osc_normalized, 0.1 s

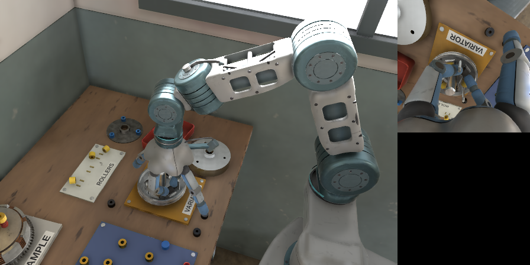R 444 -5 56, 0 0 -100, 12 99 0, 12, tips 0 -17 156, 106 0 152, 0 14 155, -106 0 151. Camera 130 449 764, 34 -64 -69, -86 -52 5

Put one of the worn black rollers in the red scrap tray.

[0.003, -0.006, 0.024, 0.000, 0.000, 0.000, 0.88, 0.000, 0.000, 0.000, 0.010, 0.000, -0.010, 0.000, 0.006, 0.007, 0.000, 0.000, 0.000]
